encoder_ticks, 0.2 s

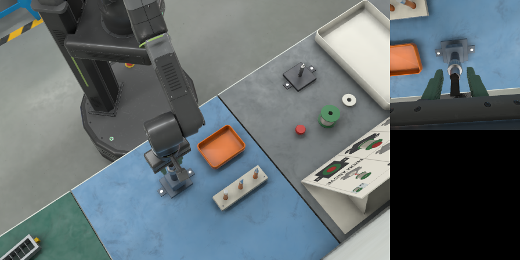R joints 57 47 70 0 63 170, 317 -523 158, 0 0 -100, -73 -68 0, 40. Torso joints 486. Camera 497 -907 1312, -10 39 -91, 99 15 -5
2700,2586,2849,2047,2760,3981,40,486

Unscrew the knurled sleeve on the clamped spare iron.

2701,2602,2858,2047,2732,3980,40,486
